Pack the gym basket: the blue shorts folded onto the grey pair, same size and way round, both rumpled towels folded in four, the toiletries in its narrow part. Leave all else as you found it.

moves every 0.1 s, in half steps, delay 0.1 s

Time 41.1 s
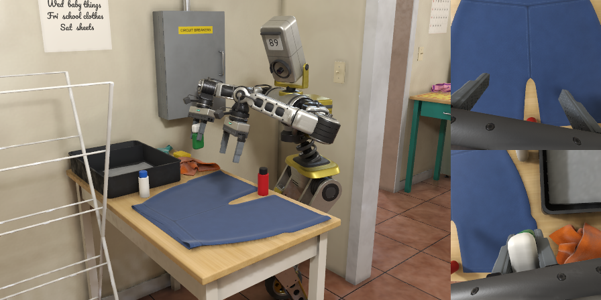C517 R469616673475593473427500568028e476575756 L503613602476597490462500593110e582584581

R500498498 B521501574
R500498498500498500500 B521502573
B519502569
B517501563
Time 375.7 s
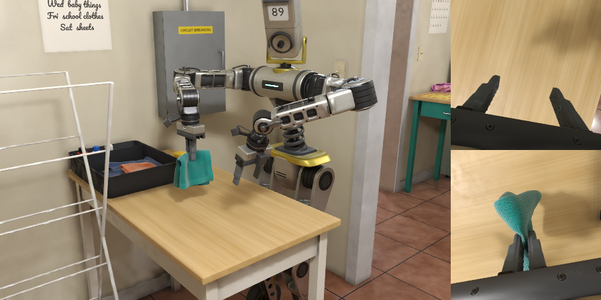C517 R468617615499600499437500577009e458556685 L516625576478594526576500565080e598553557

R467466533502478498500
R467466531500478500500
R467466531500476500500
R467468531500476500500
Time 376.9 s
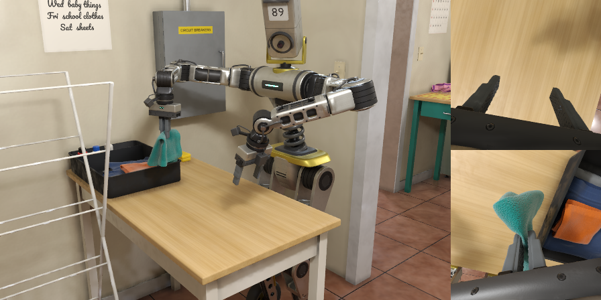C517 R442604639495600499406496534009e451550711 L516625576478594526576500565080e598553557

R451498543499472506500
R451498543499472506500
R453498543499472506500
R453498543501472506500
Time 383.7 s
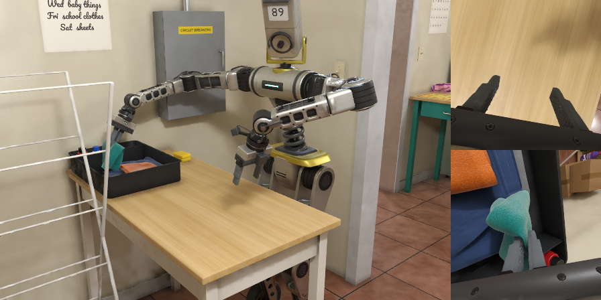C517 R376628696458585468433447448008e458567752 L516625576478594526576500565080e598553557

R516510513
R511506506498500502500
hold
hold
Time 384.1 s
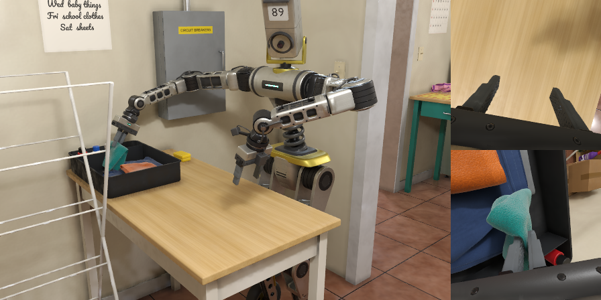C517 R378630698457584467434445449008e460567756 L516625576478594526576500565080e598553557

hold
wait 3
R505504507
R512508512500500500500
R516510515
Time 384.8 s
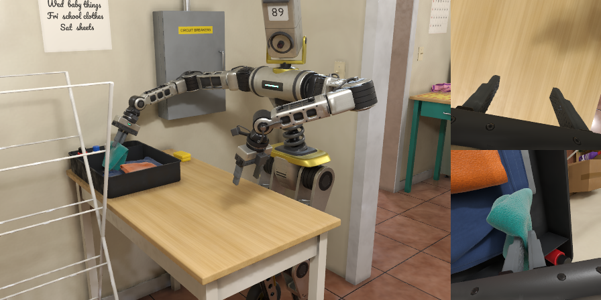C517 R379630698457584467433445449008e460567756 L516625576478594526576500565080e598553557

R516510515502500500500
R516512513
R516512513500500498500
R514514512
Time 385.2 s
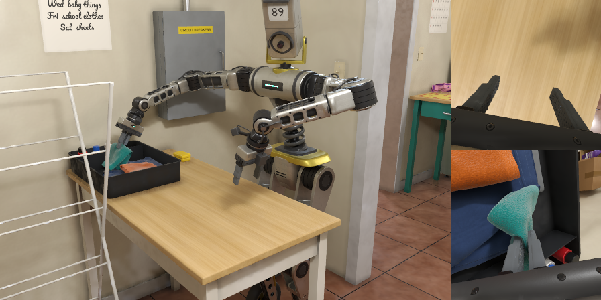C517 R383633702457585468433447449008e462567760 L516625576478594526576500565080e598553557

R515518510503498496500
R515520510505500495500
R515520510505500495500
R514520512503500496500
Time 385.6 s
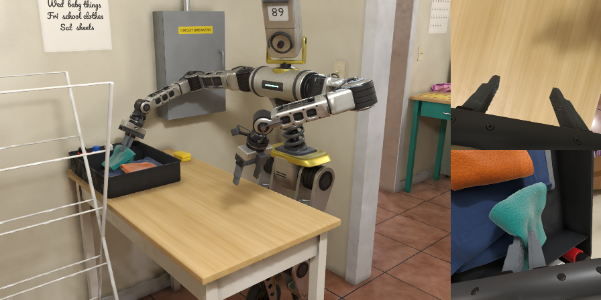C517 R386637704460586469431450447008e463567761 L516625576478594526576500565080e598553557

R514518512503500496500
R509512507
hold
hold
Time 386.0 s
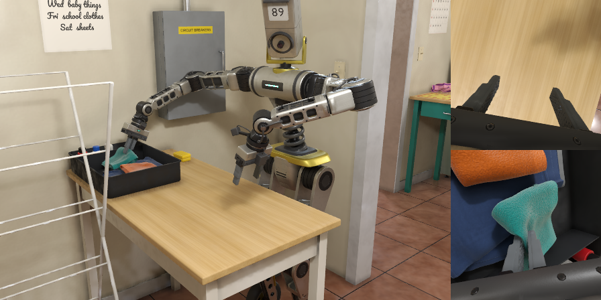C517 R388640706462588471430452447008e464567762 L516625576478594526576500565080e598553557

hold
R508510503505500495500
R515518508508500489500e493496491
R519522511510500487500
R517522511510500487500
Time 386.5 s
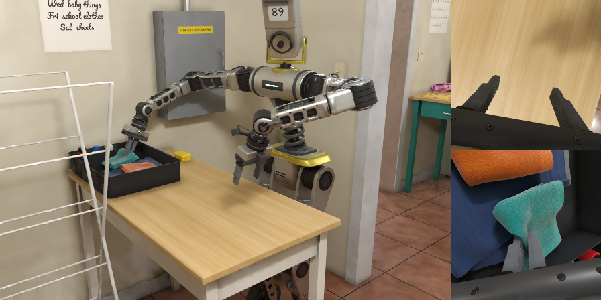C517 R390642707465590474428457445008e463567761 L516625576478594526576500565080e598552557

R515524510510500485500
R511520508510500487500
R511518508510500487500
R511516508508500487500
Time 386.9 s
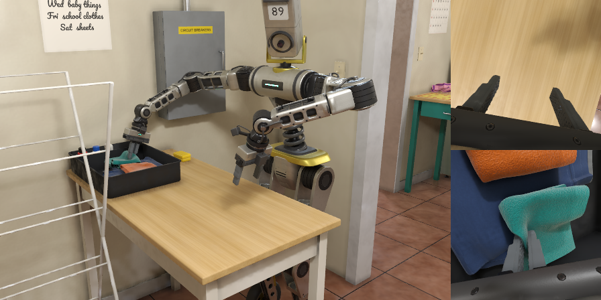C517 R393647709474594480425467443008e462568759 L516625576478594526576500565080e598552556

R508512503
hold
R502502500502500498500
hold
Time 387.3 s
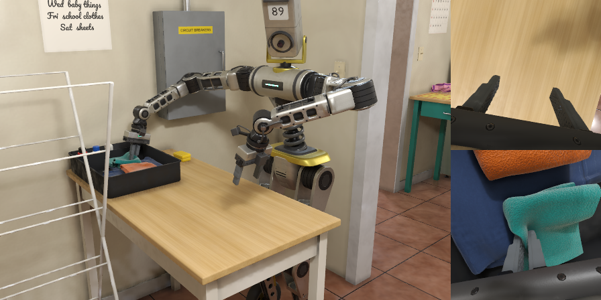C517 R394649710478596483424472442009e461568757 L516625576478594526576500565080e598552556

R500502500
R500502500502498498500
R502504502507500493500
R504504503512500486500
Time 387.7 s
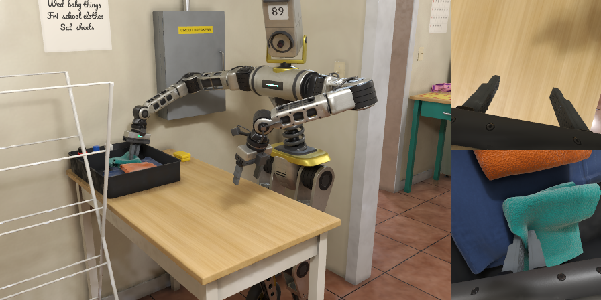C517 R394649710479596484424473441009e461568757 L516625576478594526576500565080e598552556

R504504503513500482500
R504504503513500482500
R502504502515500484500
R504504503513500484500
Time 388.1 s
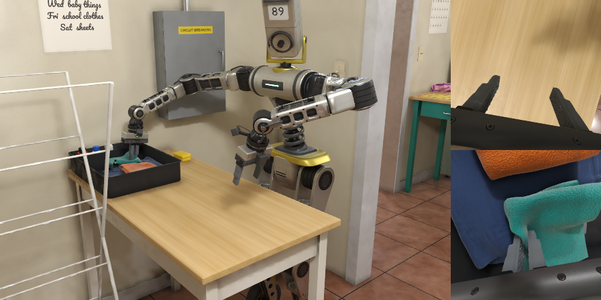C517 R394649710488599490422484440009e458569751 L516625576478594526576500565080e598552556

R504504503508500489500
R502502502505500495500
hold
hold
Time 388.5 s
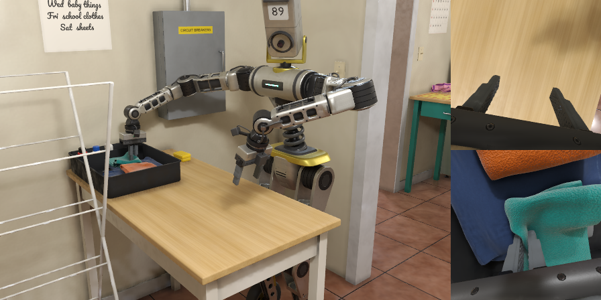C517 R395649710496600497421495439009e456570746 L516625576478594526576500565080e598552556

R503504505500500500522
R507502507
R507500509
R507498507500500498525
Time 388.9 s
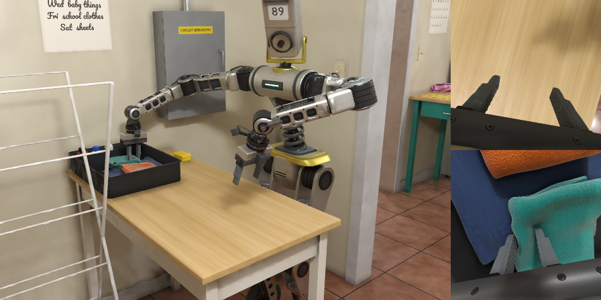C517 R396650711496600497421495439031e456570747 L516625576478594526576500565080e598552556

R507498505
R507496505
R509494507
R509496507
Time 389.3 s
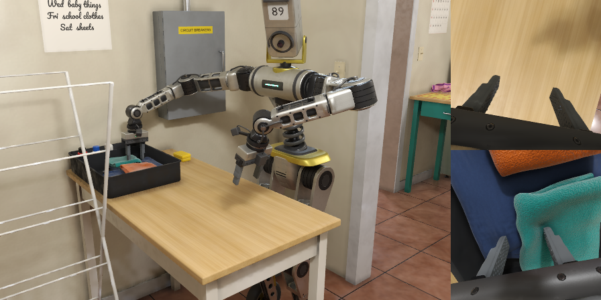C517 R397649713496600497421495439056e457569749 L516625576478594526576500565080e598552556

R506498503
hold
hold
hold
hold
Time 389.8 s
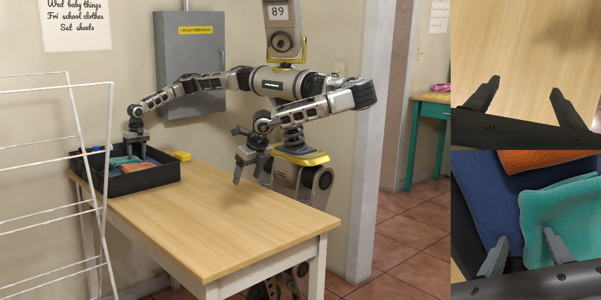C517 R398648714496600497421495439056e458569751 L516625576478594526576500565080e598552556

R500488500
R500476498
R500470498500500502500
R496470497502500502534
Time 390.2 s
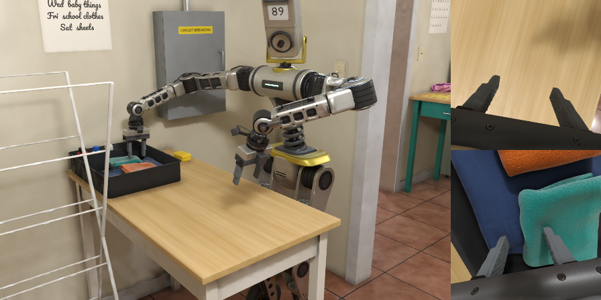C517 R398645713496600497421495439056e458568752 L516625576478594526576500565080e598552556

R489466494505500497500
R479460491505500491500e480488462
R476458486508500489500e479486452
R476458488507500491500e476488448
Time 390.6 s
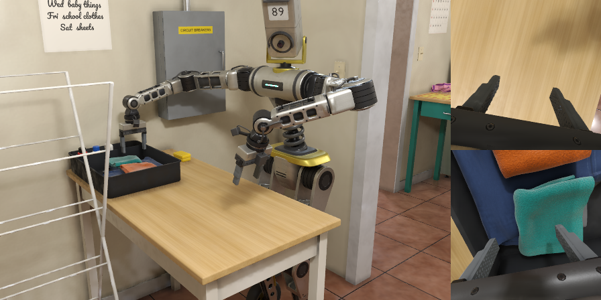C517 R396638712499600499421499439090e456566749 L516625576478594526576500565080e598553557

R476458488507500491500
R474458488508502489500
R474458488508500489500
R478460488507500491500
